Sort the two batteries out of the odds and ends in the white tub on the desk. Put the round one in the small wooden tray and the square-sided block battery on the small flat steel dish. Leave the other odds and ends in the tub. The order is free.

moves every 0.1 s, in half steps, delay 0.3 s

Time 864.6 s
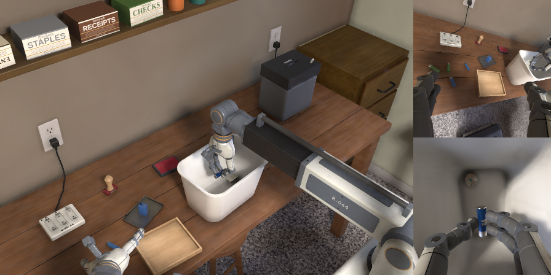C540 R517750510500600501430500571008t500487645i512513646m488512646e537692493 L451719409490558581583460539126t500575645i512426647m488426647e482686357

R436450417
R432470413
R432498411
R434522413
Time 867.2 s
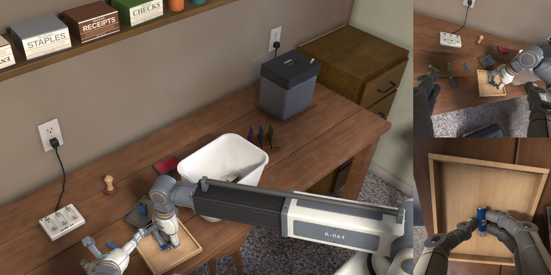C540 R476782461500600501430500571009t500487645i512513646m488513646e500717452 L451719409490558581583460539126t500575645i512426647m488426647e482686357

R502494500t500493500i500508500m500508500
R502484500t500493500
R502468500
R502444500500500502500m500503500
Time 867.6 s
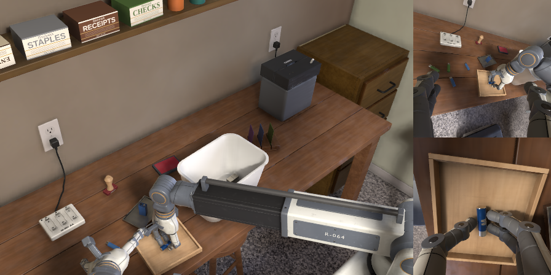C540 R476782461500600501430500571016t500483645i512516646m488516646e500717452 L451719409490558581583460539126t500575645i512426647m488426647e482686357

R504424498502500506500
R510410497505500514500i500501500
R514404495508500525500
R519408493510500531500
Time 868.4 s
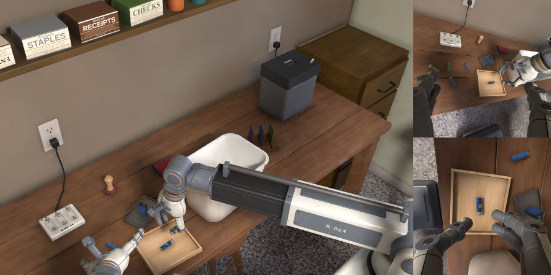C540 R479757460483598507431483571029t500477645i512523646m488523647e511698448 L451719409490558581583460539126t500575645i512426647m488426647e482686357

hold
hold
hold
hold
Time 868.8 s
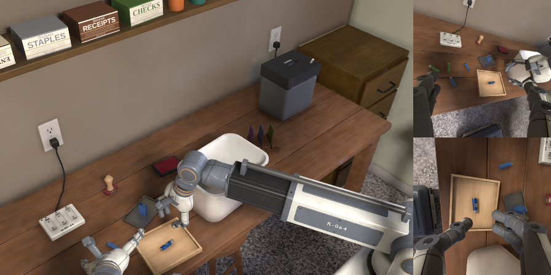C540 R480750459472596510434474570029t500477645i512523646m488523647e521692445 L451719409490558581583460539126t500575645i512426647m488426647e482686357

hold
hold
hold
hold
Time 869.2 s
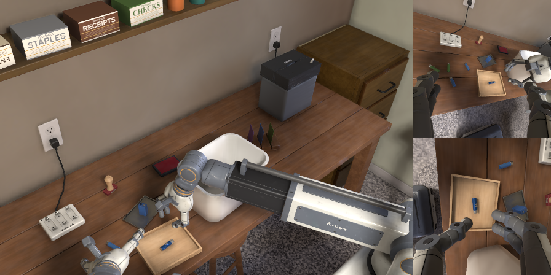C540 R480749459473596510434474570029t500477645i512523646m488523647e521692445 L451719409490558581583460539126t500575645i512426647m488426647e482686357

hold
hold
hold
hold
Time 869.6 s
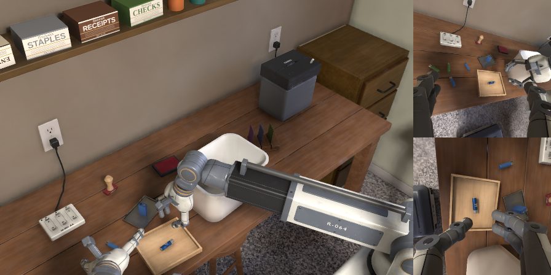C540 R480749459473596510434474570029t500477645i512523646m488523647e521692445 L451719409490558581583460539126t500575645i512426647m488426647e482686357

done
